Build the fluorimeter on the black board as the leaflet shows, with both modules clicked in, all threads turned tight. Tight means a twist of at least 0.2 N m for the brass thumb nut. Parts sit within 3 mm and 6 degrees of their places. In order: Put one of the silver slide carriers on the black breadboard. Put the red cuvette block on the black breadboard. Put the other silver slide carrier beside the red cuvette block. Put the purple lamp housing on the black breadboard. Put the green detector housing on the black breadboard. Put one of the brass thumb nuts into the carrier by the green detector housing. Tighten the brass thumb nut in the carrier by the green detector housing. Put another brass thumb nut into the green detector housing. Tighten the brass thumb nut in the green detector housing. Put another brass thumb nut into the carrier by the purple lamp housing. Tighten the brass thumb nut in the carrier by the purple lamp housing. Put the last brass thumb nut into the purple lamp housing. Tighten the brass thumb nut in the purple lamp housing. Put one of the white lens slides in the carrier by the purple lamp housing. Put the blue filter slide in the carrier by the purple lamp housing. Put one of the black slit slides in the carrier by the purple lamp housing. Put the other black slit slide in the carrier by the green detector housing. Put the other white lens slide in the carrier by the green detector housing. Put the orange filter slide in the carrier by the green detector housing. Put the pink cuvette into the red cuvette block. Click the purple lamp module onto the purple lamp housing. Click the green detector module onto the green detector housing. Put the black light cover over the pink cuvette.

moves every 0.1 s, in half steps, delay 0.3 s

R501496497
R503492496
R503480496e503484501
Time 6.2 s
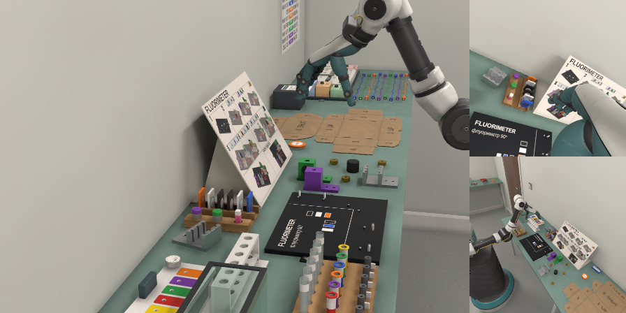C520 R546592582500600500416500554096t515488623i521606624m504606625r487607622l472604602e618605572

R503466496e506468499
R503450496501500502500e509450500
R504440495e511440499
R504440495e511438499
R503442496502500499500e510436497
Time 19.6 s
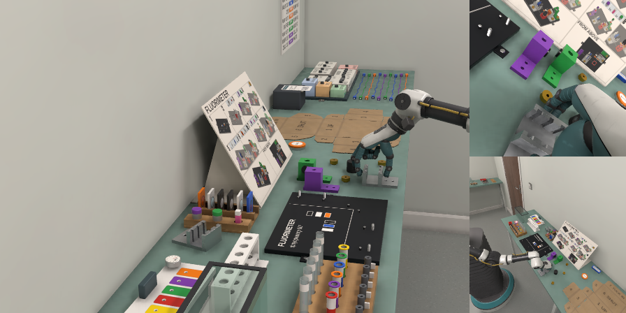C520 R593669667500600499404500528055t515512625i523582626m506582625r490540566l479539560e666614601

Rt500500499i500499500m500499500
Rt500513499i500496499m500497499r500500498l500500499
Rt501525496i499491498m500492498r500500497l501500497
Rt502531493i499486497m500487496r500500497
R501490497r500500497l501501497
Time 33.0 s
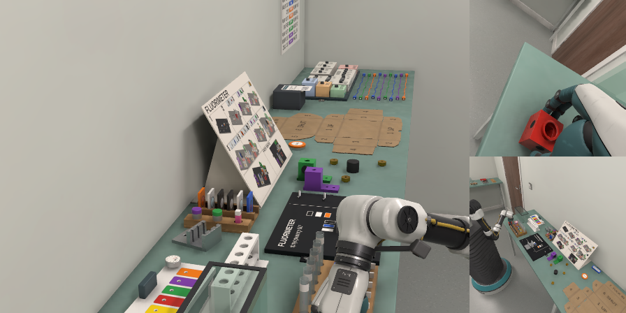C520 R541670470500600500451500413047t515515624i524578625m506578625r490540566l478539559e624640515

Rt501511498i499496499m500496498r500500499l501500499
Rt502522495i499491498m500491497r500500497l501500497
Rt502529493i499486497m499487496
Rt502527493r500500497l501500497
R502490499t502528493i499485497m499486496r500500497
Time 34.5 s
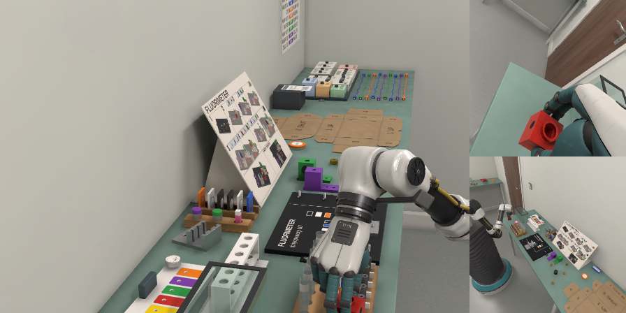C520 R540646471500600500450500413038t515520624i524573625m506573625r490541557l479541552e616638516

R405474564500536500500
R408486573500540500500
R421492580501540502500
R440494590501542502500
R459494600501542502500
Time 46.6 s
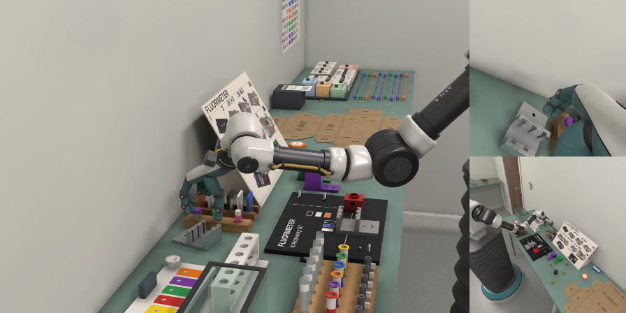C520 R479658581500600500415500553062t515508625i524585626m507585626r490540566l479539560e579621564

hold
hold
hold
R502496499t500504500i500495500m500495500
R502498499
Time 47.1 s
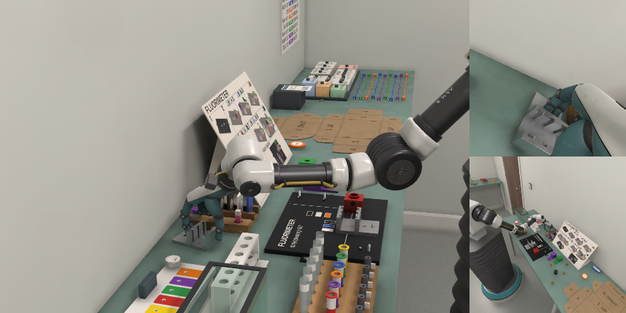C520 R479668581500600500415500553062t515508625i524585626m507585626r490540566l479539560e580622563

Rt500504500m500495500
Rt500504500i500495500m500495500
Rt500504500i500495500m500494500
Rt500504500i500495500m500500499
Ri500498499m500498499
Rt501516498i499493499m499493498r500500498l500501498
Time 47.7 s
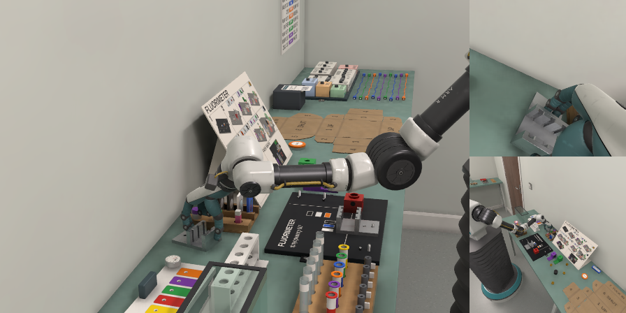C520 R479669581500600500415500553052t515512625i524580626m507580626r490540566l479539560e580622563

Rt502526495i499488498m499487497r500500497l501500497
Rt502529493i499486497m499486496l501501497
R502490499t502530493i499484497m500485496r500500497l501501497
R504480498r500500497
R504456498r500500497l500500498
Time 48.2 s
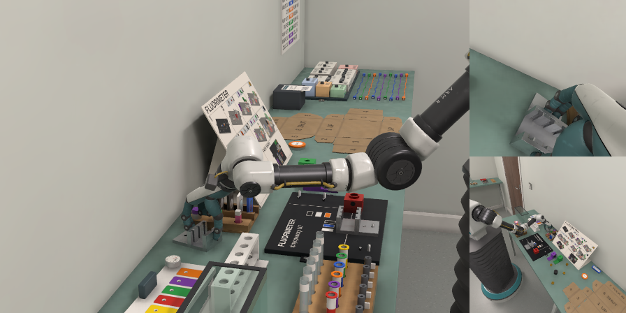C520 R479669581500600500415500553047t515515624i523577625m506577625r490540564l479539558e580622563

R507432496500502500500r500500497l500500498
R521408488500512500500
R540400481500524500500r500501497l500501498
R557418471500534500500
R568444465500540500500
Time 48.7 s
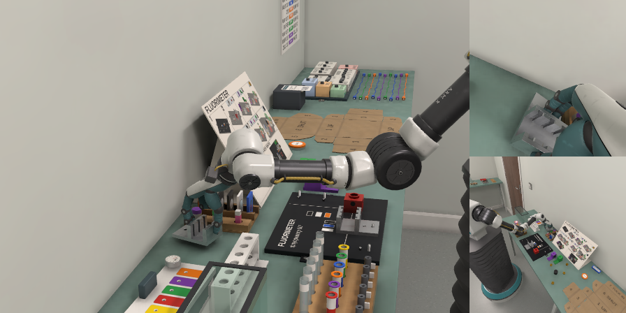C520 R479663580500600500415500553046t515515625i524576625m507577625r490540560l479540554e580622564

R573470462500542500500t503530493r499501499l500501499
R571482463500542500500
R564492467500538500500
R554494473502532499500r500501499l500500499
R534496483502520499500
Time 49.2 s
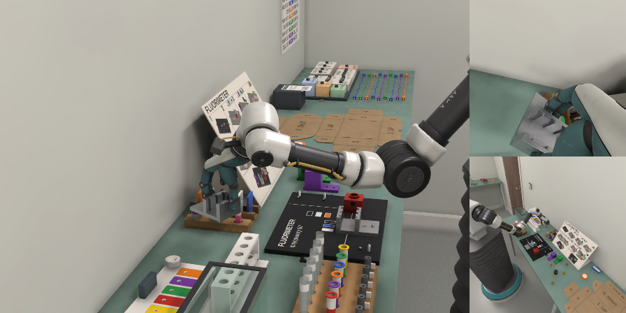C520 R491647574500600500432500573046t515515625i524576625m507577625r490541557l478541552e584625558

R516496491
hold
hold
hold
B498499496
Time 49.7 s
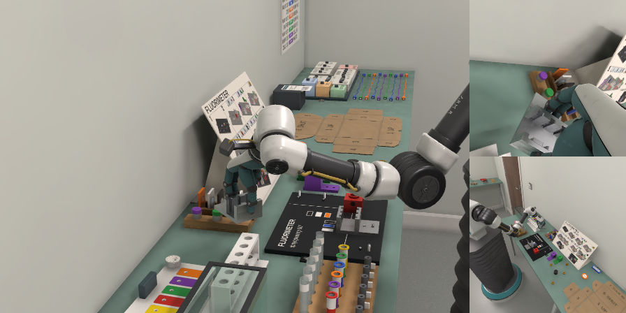C520 R501647570500600501449499586046t515515625i524576625m507577625r490543556l478542551e589628552

B493495484
B485489466
B478483449
B472479437
B469478431
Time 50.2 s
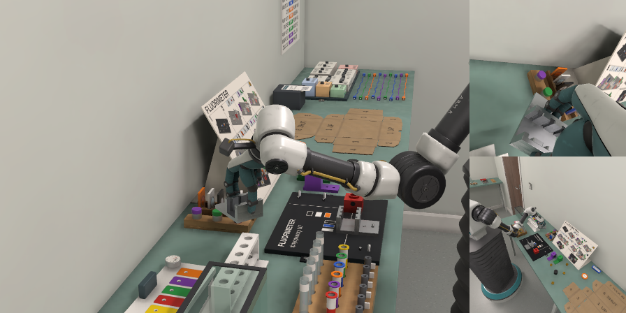C520 R502647572500600501450500587046t515515625i524576625m507577625r490543556l478542551e590628553

B468478429
R501496493500500500500 B471480435
B476483445
B483487460
B491493479
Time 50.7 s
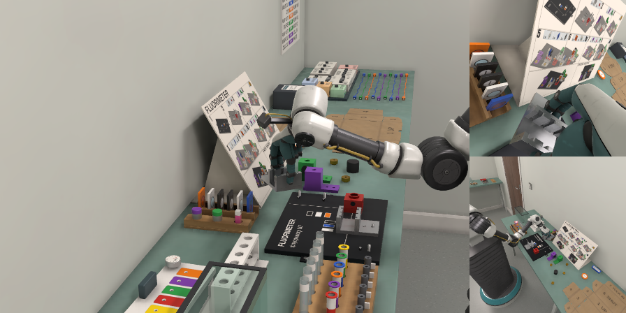C520 R531647616500600500470500595046t515515625i524576625m507577625r490543556l478542551e612628577

hold
hold
hold
hold
hold
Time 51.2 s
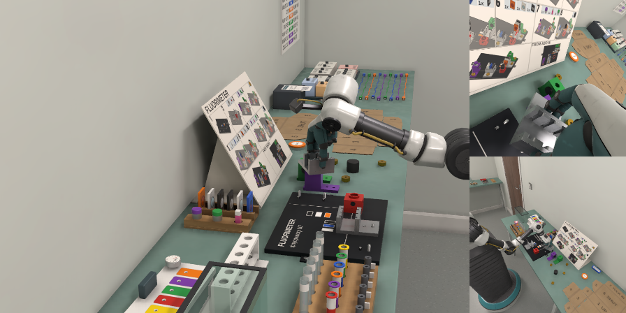C520 R550647635500600500481500598046t515515625i524576625m507576625r490543556l478542551e625628588

hold
hold
hold
hold
hold
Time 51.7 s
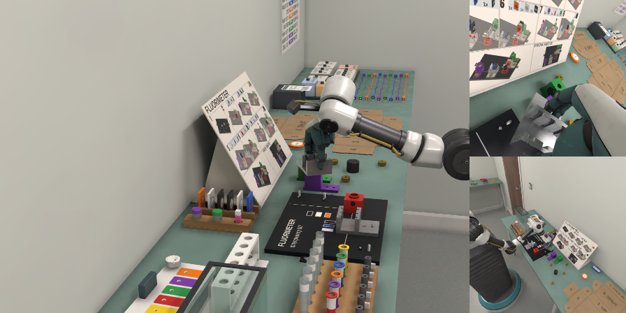C520 R549647635500600500481500598046t515515625i524576625m507576625r490543556l478542551e625628588

hold
hold
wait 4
R504504486500510500500
R505514477500522500500
R508526464500534500500
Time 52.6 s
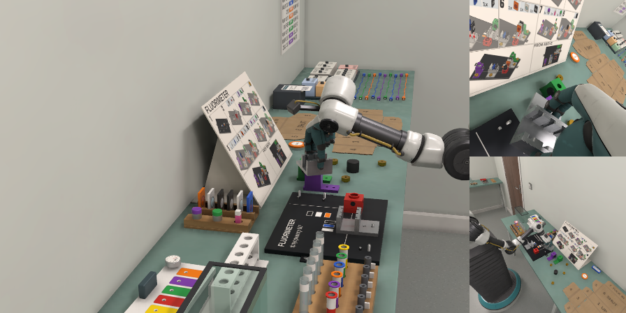C520 R549647635500600500481500598046t515515625i524576625m507576625r490543556l478542551e625628588

R507530459503540501500
R507534455500542500500
R508534457500542500500
R507528462500538500500
R507522467500532500500
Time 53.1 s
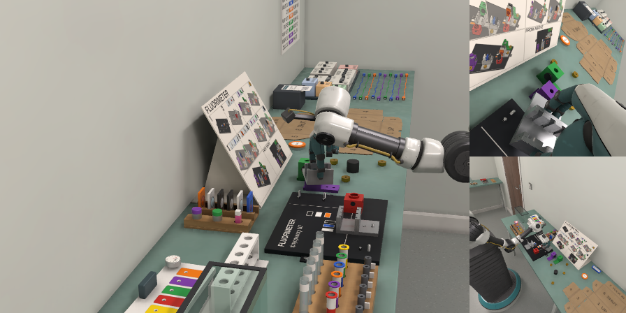C520 R550652629500600500503500600046t515515625i524576625m507577625r490543556l478542551e624628583

R505512479500520500500
hold
hold
R502494499500500500500
hold
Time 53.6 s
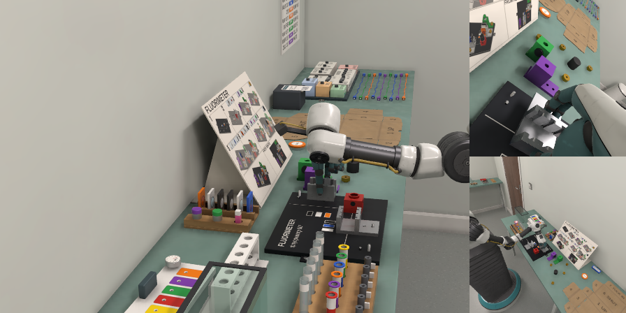C520 R551659622500600500528500596046t515515625i524576625m507576625r490543556l478542551e621626577

R502498499
R503504501499502498500
R501510502t504530492i498485497
R501508502
R502510499
R503512496
R503518496
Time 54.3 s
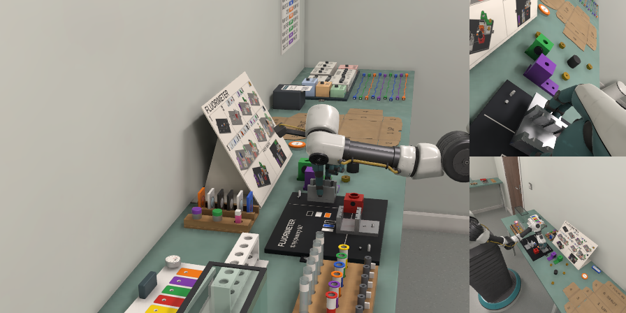C520 R551660622501600499529500596046t515515625i524576625m507576625r490543556l478542551e620625577

R503522496
R503524496498500501500
Rt501531493i499486498
hold
hold
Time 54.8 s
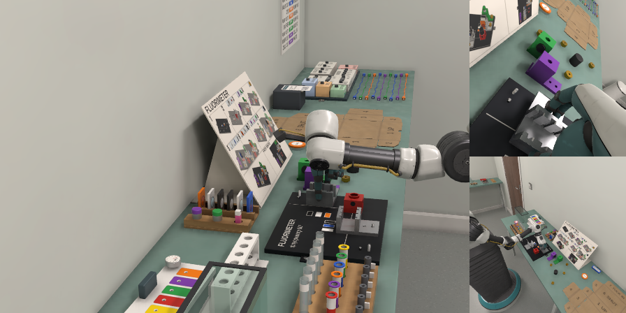C520 R551663622501600500529499596046t517514624i523576625m506575624r490543556l478542551e621626577

hold
R502492499t500532493m500488498
R502478499500500500500
R502464499
R501460497
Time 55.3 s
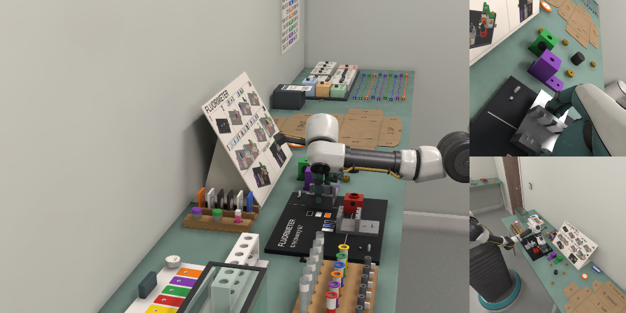C520 R551665622500600501529499596047t517513625i523575625m506575624r490543556l478542551e621626577

R501468497
R503482496m499485496
hold
hold
hold
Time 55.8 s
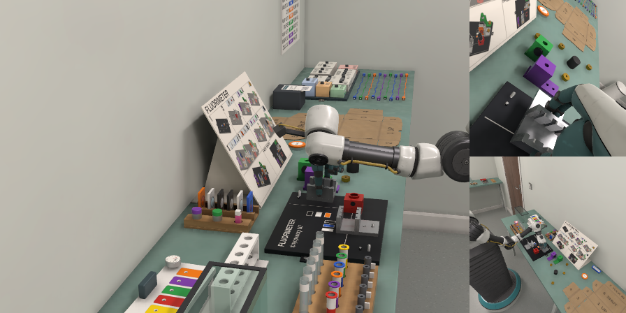C520 R551659622500600501529499596047t515515625i524576626m507577625r490543556l478542551e620625577

R502496499495500498500
R502496499487500498500
R500496500483500498500
R500498500483500498500
R502504499
R504510498
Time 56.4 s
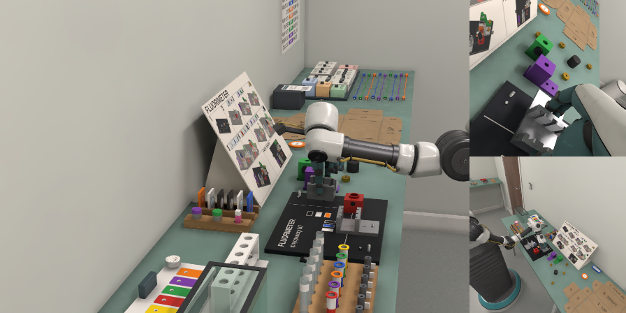C520 R551659622501600497529502596047t515515625i524576626m507577625r490543556l478542551e620625578

R503512496
R503512496
R502506499
R502502499
R500498500
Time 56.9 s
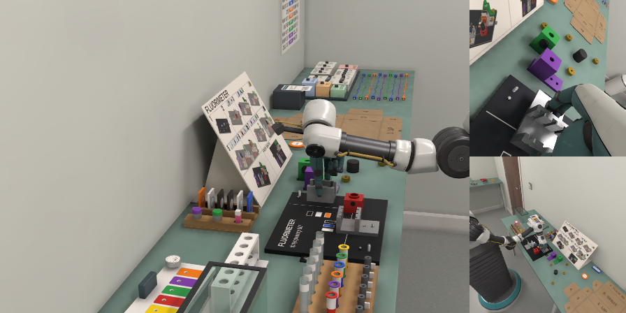C520 R551661622502599489529509595047t515515625i524576626m507577625r490543556l478542551e619624580

R498496496
R500496496
R502496495
R504498495
R505498497
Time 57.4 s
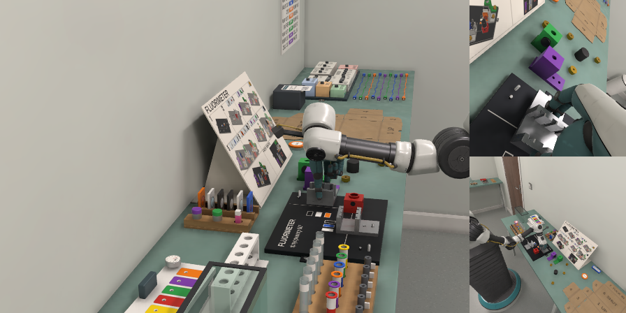C520 R551663622502599489529509595047t515515625i524576626m507576625r490543556l478542551e619624580

R504496500
R502496504
R501502502
R502508499
R501512497500500500500
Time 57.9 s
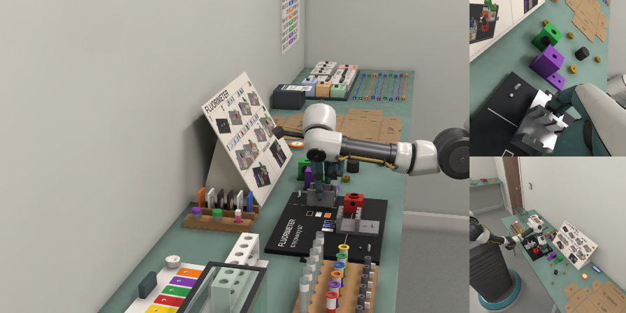C520 R551663622502599490529509595047t515515625i524576626m507576625r490543556l478542551e619625580

R503514496
R502508499
R502502499
hold
hold
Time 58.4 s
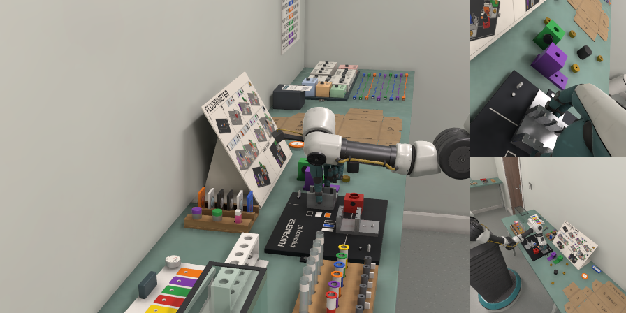C520 R551666622502599489529510595047t515515625i524576626m507576625r490543556l478542551e620625580

Rt501516498i499492499m500492498
Rt501500500i500499500m500499500
R501494497t500498500i500502500m500502500
R501488497t500497500i500504500m500504500
R501470497t500494500i500508500m500508500r500499502l500499501
R502450499t500496500i500506500m500506500r500497503l501497503
R502434504500492500500t500499500i500503500r500498506l501498505
R501432511503482501500r500499504
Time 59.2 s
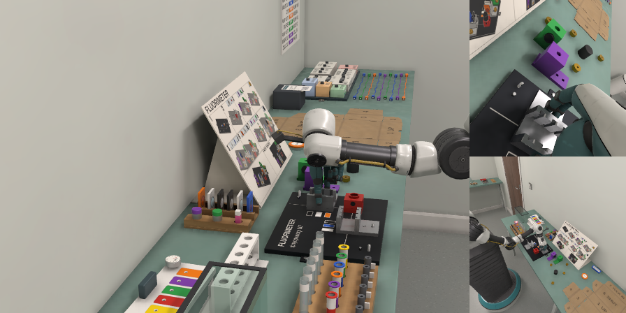C520 R551666622502599489529510595052t515511625i524579626m507579626r490543556l478542551e620625581

R503444521503470501500m499500500r500500503l500500502
R502462529503462501500t500501500r500500502l500501503
R502480533503458501500r500500502
R501490531503458501500r500500502l500500502
R501494531504456503500r500500502l500500501
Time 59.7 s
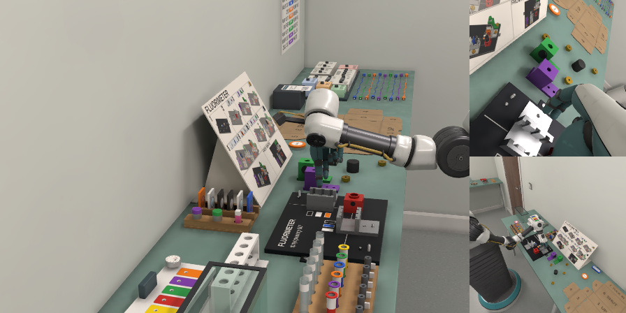C520 R551654624503600490520509598060t515509625i524584626m507584626r490540562l478539556e619624582

R501494531504456503500r500500502
R501494531504456503500r500500502l501500501
R501494531504458503500
R502496533502458504500
R501496531502458504500
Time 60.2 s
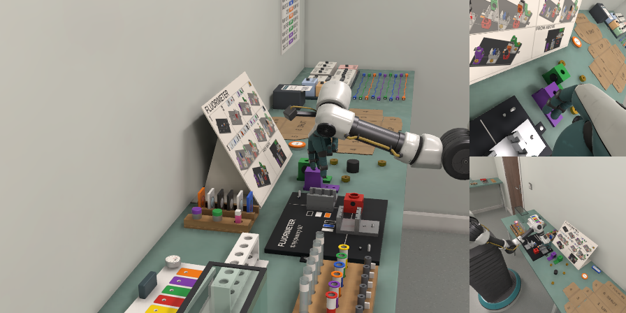C520 R551651632505600494485507599060t515509625i524584626m506584626r490540565l478540559e625628588

R502494533502456504500l500499500
R501494531502456504500
R502494533502456504500
R501496531501458502500
R502496533501458502500
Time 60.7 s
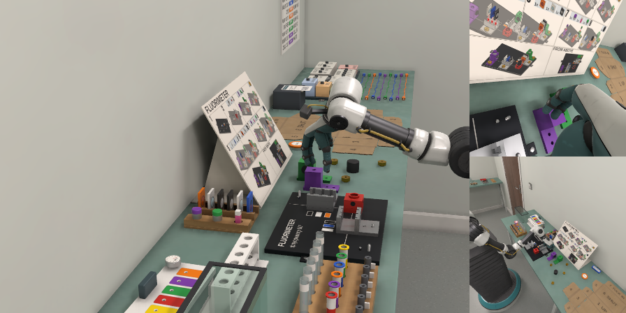C520 R551651640504600497452505588060t515509625i524584626m506584626r490540566l479539559e632630597

R501494531502458504500
R502494533500456504500
R501494531500456504500
R502494533499458503500
R503494530500458504500
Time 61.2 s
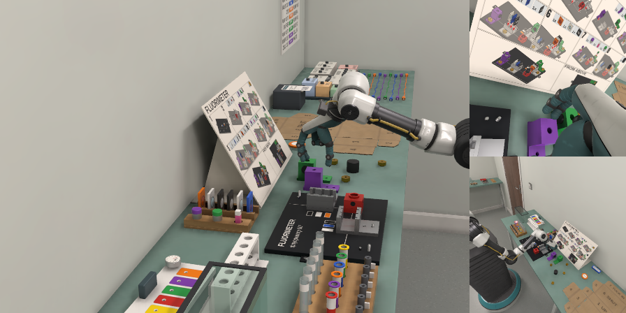C520 R551651649503600499425503566060t515509625i524584626m506584626r490540566l479539559e640629610

R502496529499462503500
R502496524499468503500
R501494515499480503500
hold
hold
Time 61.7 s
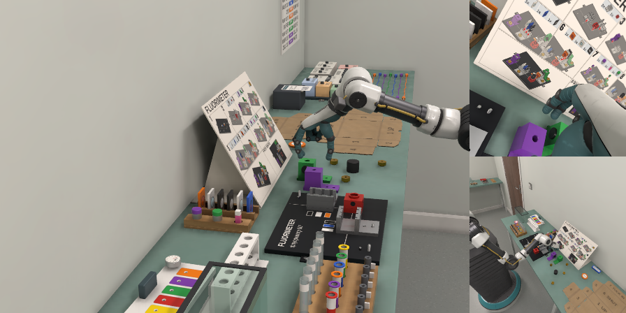C520 R551650656501600500407501537060t515509625i524584626m506584626r490540566l479539559e647623624

R501496497
hold
R501510497
R501530497
R500550496502500499500
R501558497
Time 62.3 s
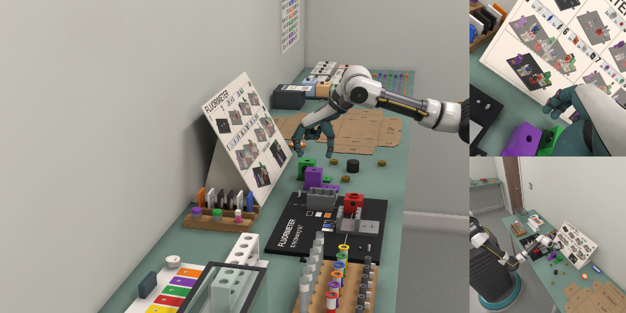C520 R551650659500600500404500528060t515509625i524584626m506584626r490540566l479539559e648621628

R500554496
R501544497
R501528497
R502512499
hold
